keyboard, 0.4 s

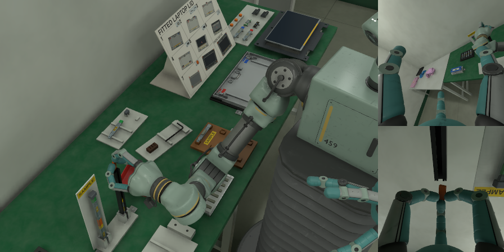R -191 849 701, -79 6 61, -54 -54 -65, 8, tips 0 -12 133, 13 8 132, -7 4 132. L 235 626 407, -99 11 2, 5 28 96, 142, tips 0 82 147, 71 -41 147, -71 -41 147. Base. Camera 1881, 0 72 70, 100 0 0

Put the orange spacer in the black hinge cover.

R> a1 f1 w1 x8
